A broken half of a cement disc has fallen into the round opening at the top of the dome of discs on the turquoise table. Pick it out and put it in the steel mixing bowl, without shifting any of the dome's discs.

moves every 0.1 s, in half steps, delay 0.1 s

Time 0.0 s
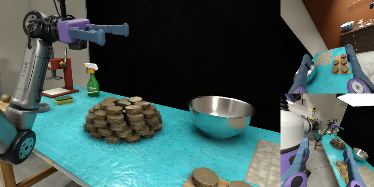C517 R511490248447507585585499553100e510550163 L487498364593507465464517408100e413569365

hold
L502506508499498503500
L509514520498494507500
L516528543495488512500
L521542567491482519500
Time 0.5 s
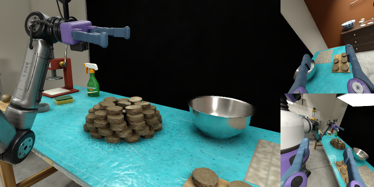C517 R511490248447507585585499553100e510550163 L489501369594511469468513406100e412568365

L522550583489478524500
L521554588489476524500
L519552586488472523500
L514550584488470523500
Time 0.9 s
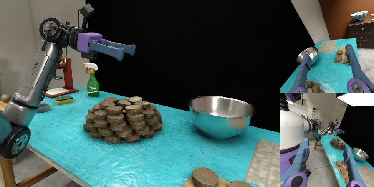C517 R511490248447507585585499553100e510550163 L494512387595526484484500401100e407565368

L509546581488470523500
L508544577488470521500
L504542574488468521500
L501542571489466518493
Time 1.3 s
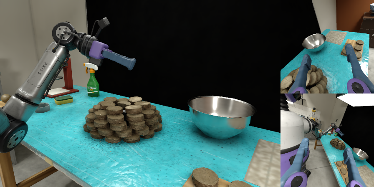C517 R511491248447507585585499553100e510550163 L496522404591541502507489401100e404561371

L500538567488466516500
L499536563488466516487
L496536560490466516500
L495534558490466514492
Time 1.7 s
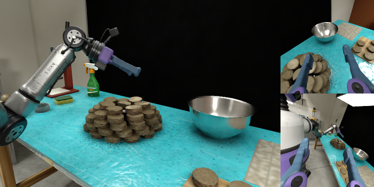C517 R512491248447507585585499553100e510550163 L495531419583552520533484407087e403558374

L494532554489466512500
L495530550489466512491
L494530548490464509500
L494528546490464509492
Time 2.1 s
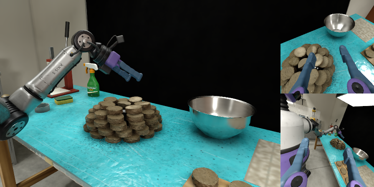C517 R511490248447507585585499553100e510550163 L494538430571561535557480421070e404555376

L492526542490464509500
L491526538492464509493
L491526537492464507500
L490526535492462507494
